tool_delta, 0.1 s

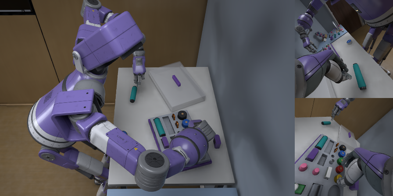R 203 1031 670, 9 100 -1, -3 1 100, 45, tips 15 17 125, 24 77 126, 6 77 126, -10 40 66. L -57 1032 1037, 0 100 0, -9 0 100, 7, tips 15 -35 125, 24 -55 126, 6 -59 126, -10 -41 59. Base. Camera 1141, 0 75 66, 100 0 0

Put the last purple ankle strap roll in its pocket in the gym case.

R448514503499492500522t500488500i500511500m500511500r500500500 L472452492500500515493t501487496i499504499m500508497r500499498 B500500500
